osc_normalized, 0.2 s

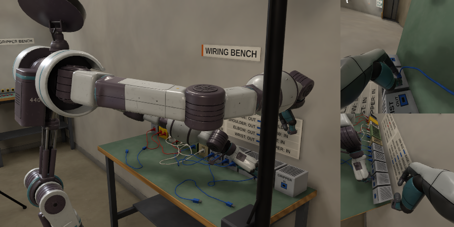R 761 -584 306, 15 -13 -98, 63 77 0, 14, tips 24 34 133, 26 83 136, 9 55 93. L 759 -433 56, 71 -1 -71, -1 100 -3, 1, tips 24 -44 153, 24 -74 155, 9 -56 79. Base. Camera -370 -1276 739, 58 77 -27, 80 -60 -2

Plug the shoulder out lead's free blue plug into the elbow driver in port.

[0.000, 0.000, 0.000, 0.000, 0.000, 0.000, 0.76, 0.000, 0.000, 0.000, 0.000, 0.000, 0.000, 0.000, 0.000, 0.000, -0.011, 0.001, -0.005, 0.000, 0.000, 0.000, 0.99, 0.000, 0.000, 0.000, 0.000, 0.000, 0.000, 0.000, 0.000, 0.000, 0.000, 0.000, 0.000]
